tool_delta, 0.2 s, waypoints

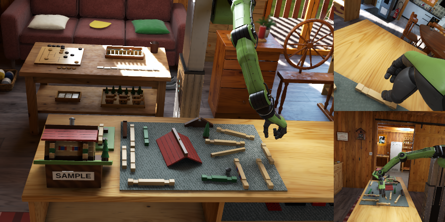R 528 922 1504, -2 99 14, 100 1 9, 26, tips 15 26 124, 24 68 125, 6 68 125, -10 40 66. Base. Camera 1036, 4 49 87, 100 -8 0

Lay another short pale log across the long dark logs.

R496501524500501499499t500501500i500500500m500500500r500500500 B500500500
